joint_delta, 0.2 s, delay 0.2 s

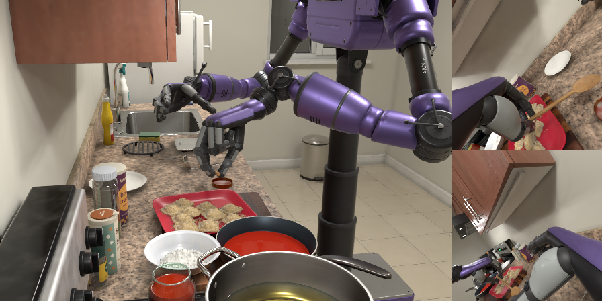R joints 21 22 -31 91 104 -44 -1, 685 22 226, -30 92 -24, 92 35 19, 168, tips 26 -18 216, 37 182 218, 7 183 219, -22 184 213, -49 181 180. L joints 1 44 -19 130 3 -75 37, 647 465 130, 21 23 -95, -98 0 -22, 6, tips 26 -66 217, 42 -98 220, 11 -99 219, -17 -75 98, -39 -74 89. Torso joints 724. Camera 857 1772 631, -17 -93 -31, -98 18 1

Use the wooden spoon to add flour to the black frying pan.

R500500500501499500501500 L510501502505511484495494t502476492i498513495m499510496r500500499l501500500
